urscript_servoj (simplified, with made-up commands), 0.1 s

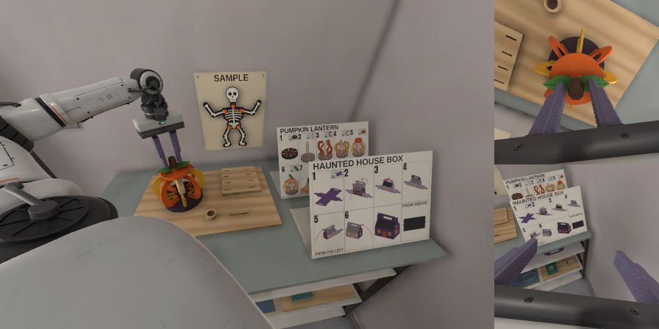R joints 78 104 -15 112 -47 89 7, 311 -353 512, 69 46 -57, 48 -87 -12, 128. L joints 72 109 -63 99 -83 99 -99, 261 605 200, 0 0 -100, -100 1 0, 38. Torso joints 401. Base. Head 47 36. Camera 129 65 536, 55 60 -58, 74 -68 0
right: servoj([1.3696, 1.8197, -0.2683, 1.9560, -0.8289, 1.5476, 0.1219])
right: rq_move(0)
left: servoj([1.2649, 1.9051, -1.1078, 1.7208, -1.4477, 1.7276, -1.7350])
left: rq_move(179)
set_torso([0.401])
set_base([0.000, 0.000, 0.0000])
set_head([0.8275, 0.6243])

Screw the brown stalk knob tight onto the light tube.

right: servoj([1.3732, 1.8216, -0.2739, 1.9581, -0.8283, 1.5450, 0.1203])
left: servoj([1.2400, 1.9093, -1.0952, 1.7200, -1.4392, 1.7167, -1.2457])
set_base([0.000, 0.000, 0.0001])
